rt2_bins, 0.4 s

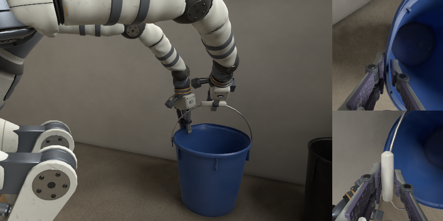R 671 103 393, 29 65 -70, -30 -64 -71, 20. L 639 238 256, 12 -3 -99, 27 -96 6, 9. Camera 199 -609 625, 36 88 -29, 92 -38 -1

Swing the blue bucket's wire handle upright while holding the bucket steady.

0 128 128 128 128 128 128 160 128 128 128 128 128 128 180
